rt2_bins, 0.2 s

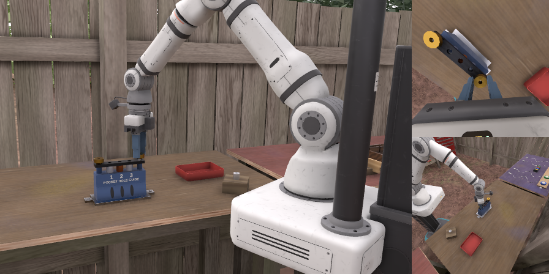R 615 57 137, -1 0 -100, 41 -91 -1, 29. Base. Camera -349 886 469, 63 -75 -21, -76 -65 3

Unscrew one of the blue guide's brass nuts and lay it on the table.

0 128 128 128 128 128 131 218 128 128 128
